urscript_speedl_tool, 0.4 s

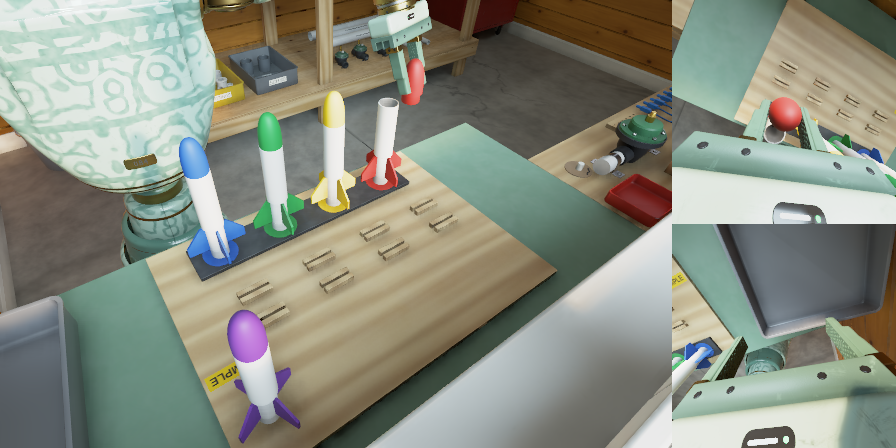R -475 371 254, 0 100 0, -90 0 -43, 110. L 140 343 694, 30 92 -26, -66 1 -75, 38. Base. Camera 620, 1 71 70, 100 -1 0

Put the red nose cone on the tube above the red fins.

speedl(in_tool([0.000, 0.000, 0.000, 0.00, 0.00, 0.00]), a=5) # right
rq_move(0) # right
speedl(in_tool([-0.069, -0.009, -0.033, 0.00, -0.01, 0.00]), a=5) # left
rq_move(255) # left
set_base([0.000, 0.000, 0.000])
